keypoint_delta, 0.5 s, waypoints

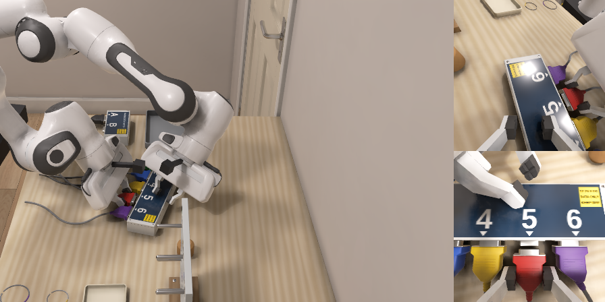R -200 963 1097, 51 85 -11, -20 0 -98, 30. L -94 941 1083, -49 69 -53, -84 -20 51, 30. Camera 992, 4 59 81, 100 -7 0

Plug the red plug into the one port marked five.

R513499497491501472503501531 L494507501
